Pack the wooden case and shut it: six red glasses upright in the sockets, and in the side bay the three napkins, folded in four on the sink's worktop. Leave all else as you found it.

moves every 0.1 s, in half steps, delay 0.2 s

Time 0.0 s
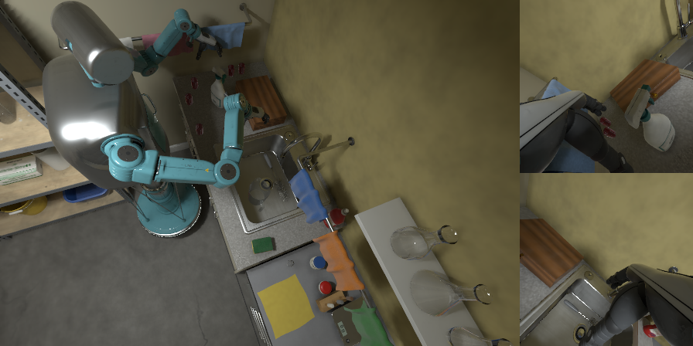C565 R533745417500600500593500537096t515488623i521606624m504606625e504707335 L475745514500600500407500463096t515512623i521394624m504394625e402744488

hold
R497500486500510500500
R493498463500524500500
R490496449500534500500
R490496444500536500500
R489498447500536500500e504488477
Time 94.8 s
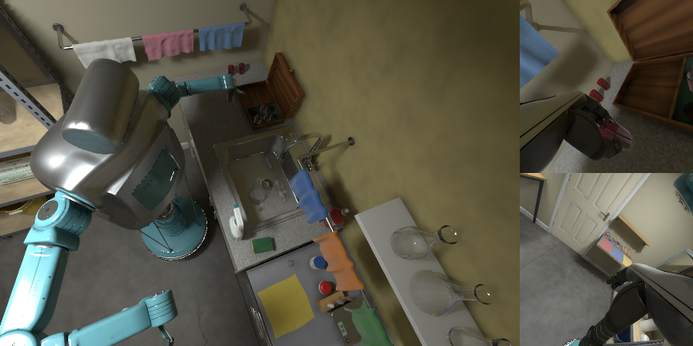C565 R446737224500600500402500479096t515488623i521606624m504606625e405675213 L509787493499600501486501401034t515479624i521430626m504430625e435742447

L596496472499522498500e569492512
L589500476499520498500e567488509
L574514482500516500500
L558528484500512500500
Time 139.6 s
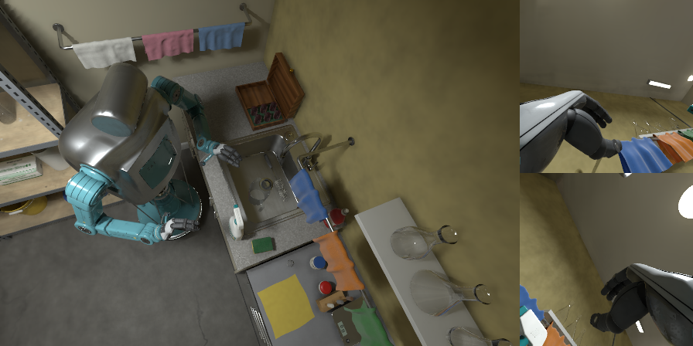C565 R481744296600494496494400504037t515521624i521573626m504573625e368792307 L517750368580501440499600500034t515478625i521429625m504428625e457785466

R495496540499516487500i500498500e506516561
R493494550497522483500i500499500
R495492544498520485500t500501500
R497496531499514489500m500499500
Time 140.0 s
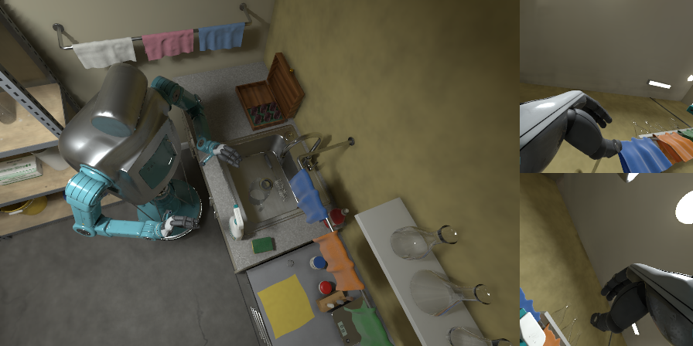C565 R480744300599490490490401505036t515522624i521572626m504572625e367792309 L517750368580501440499600500034t515478625i521429625m504428625e457785466

R497498524500510491500
R499498514
hold
R500500500
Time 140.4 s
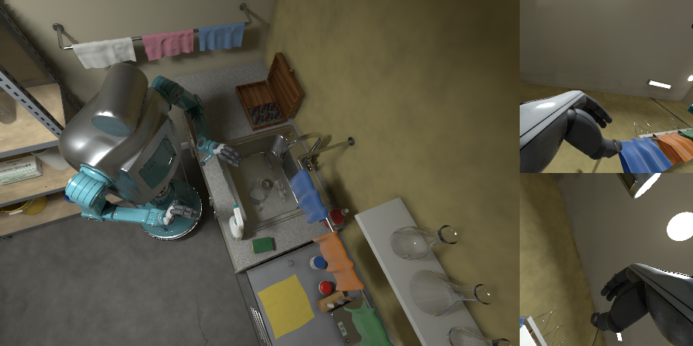C565 R479742307596481479482402507034t515522624i521572626m504571625e369793322 L517750368580501440499600500034t515478625i521429625m504428625e457785466

hold
hold
L500502500
L503508496504500503500
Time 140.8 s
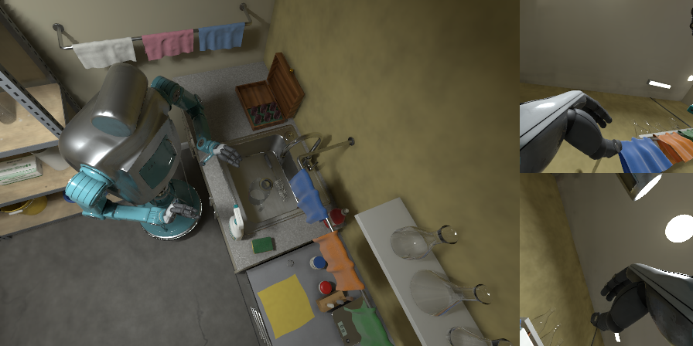C565 R479742307596480478481402507034t515522624i521572626m505571625e369793323 L517750368580501440499600500034t515478625i521429625m504428625e457785466

L507516492508498507500
L511526487511498512500
L511536483515498515500
L510546476520500519500
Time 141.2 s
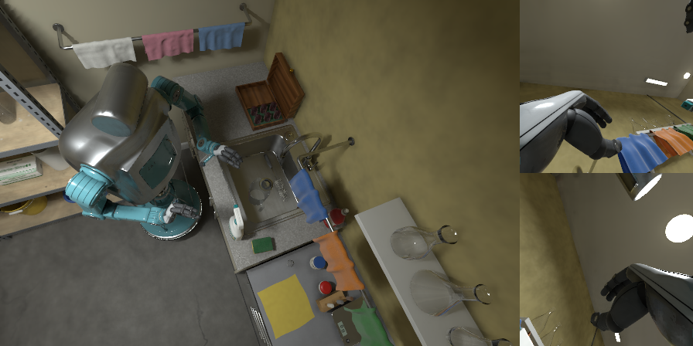C565 R479742307596480478481402507034t515522624i521572626m505571625e369793323 L518753367580505441496600504034t515478625i521429625m504428625e457786465

L505552472521504521500
L498554467522510520500e478514480
L489552463522514520500e470516475
R500500500499500498500 L479546459519518517500e466518471
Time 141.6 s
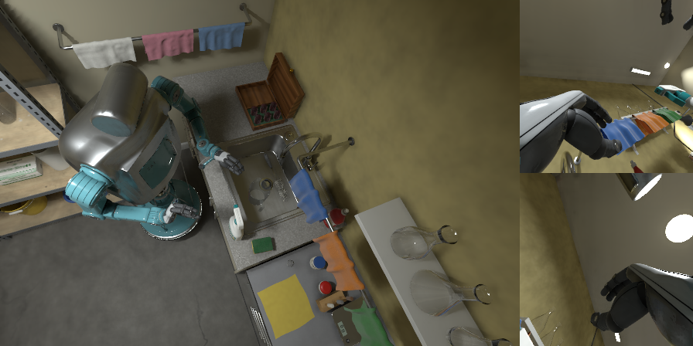C565 R479742307596480478481402507034t515522624i521572626m505571625e369793323 L519763362577524441483597518034t515478624i521429625m504428625e454788462

L470536457513522511500e464516468
L467522461507522505500e461516467
L465504467500522500500e460514465
L467490473493518495500e457512464
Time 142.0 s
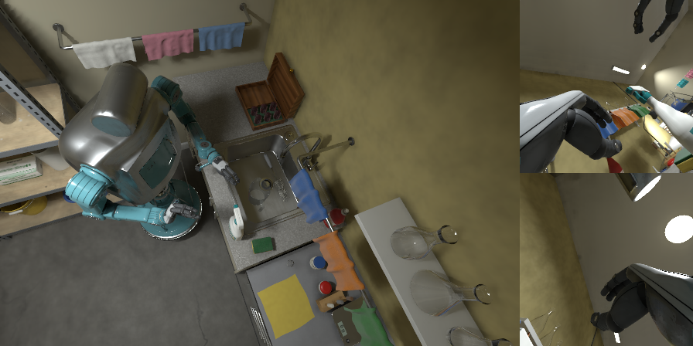C565 R479742307595479479480402508034t515522624i521572626m504571625e370794323 L514773353566539435477592532034t515478624i521429625m504428625e447792456

L475476484485512490500e457510464
L487468498482504487500e457508464
L501466513480494484500e456504465
L512468525480484484500e457502467
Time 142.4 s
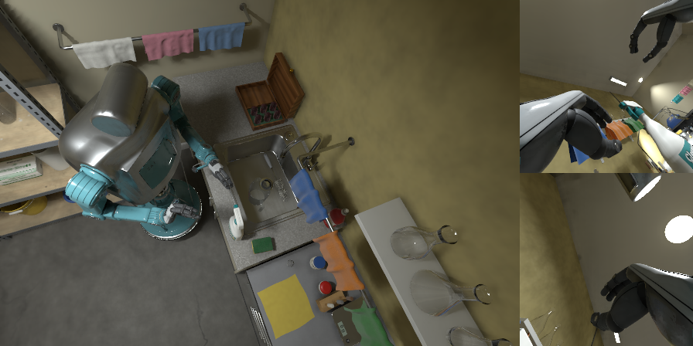C565 R479742307595479479480402508034t515522624i521572626m505571625e370794323 L508769348560531426485595528034t515478624i521429625m504428625e438795448

L520474537481476486500e460500469
L526480543483474489500e464500472
L528486546486472492500e468498475
L525492545490470494500e471496477
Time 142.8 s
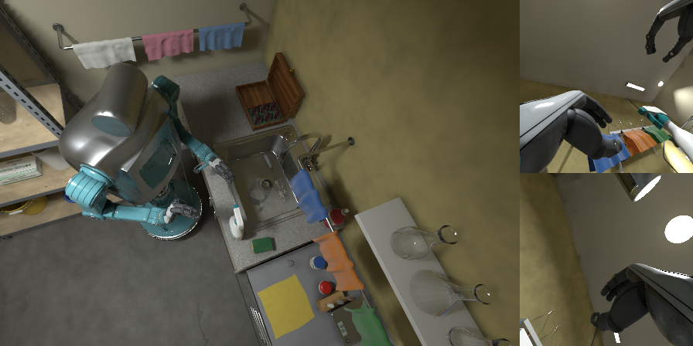C565 R479742307595479479480402508034t515522624i521572626m505571625e370794323 L511762354571514431493599512034t515478624i521429625m504428625e429795442

L523498542493472495500e474496482
L518500536495476498500e480498484
L513502527496482500500
L508502518497488499500
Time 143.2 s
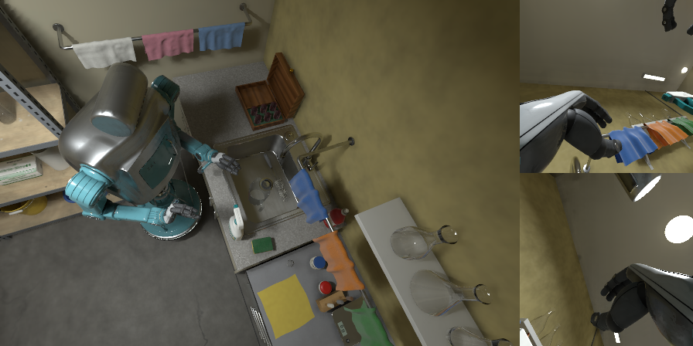C565 R479742307595479479480402508034t515522624i521572626m504571625e370793323 L517761364584506445495600504034t515478624i521429625m504428625e423795437

hold
hold
hold
hold
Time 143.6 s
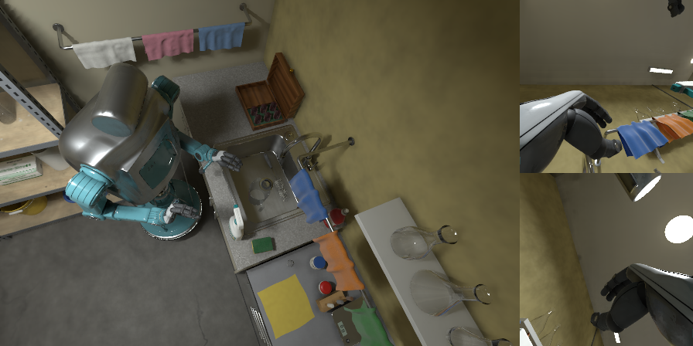C565 R479742307595479479480402508034t515522624i521572626m504571625e370794323 L518761367587505452495600502034t515478624i521429625m504428625e420795435

B500500503
B500499508
B500499513
B499499517
B499498522
L501500502 B499498527
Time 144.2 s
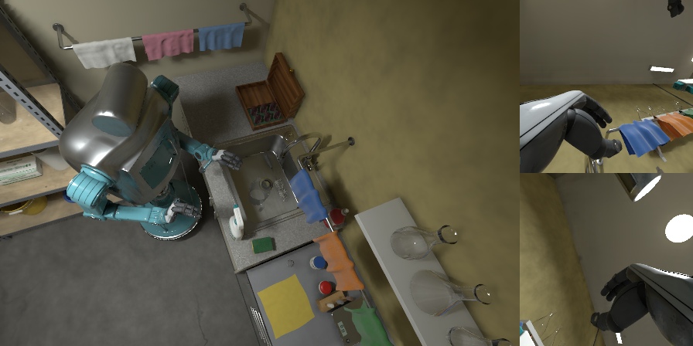C565 R481742309596479481480402507034t515522624i521572626m504571625e371794322 L518761369588505453495600502034t515478624i521429625m504428625e419794435

B499498531
B499497535
L500500500 B499497540
B499497544
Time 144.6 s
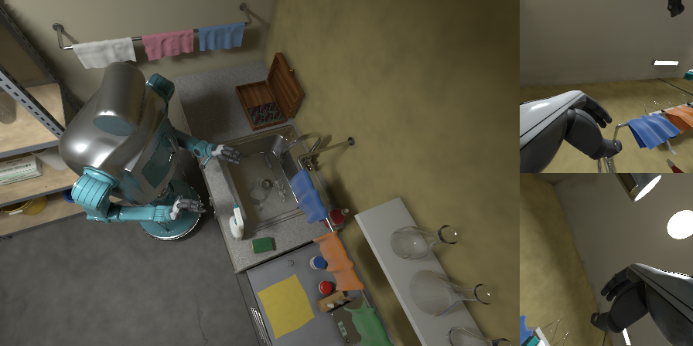C565 R485742314597479488480402506034t515522624i521572626m504571625e375794319 L518761378592505461495600502034t515478624i521429625m504428625e414795436

B498497548
B498496552
B498496556
B498495559
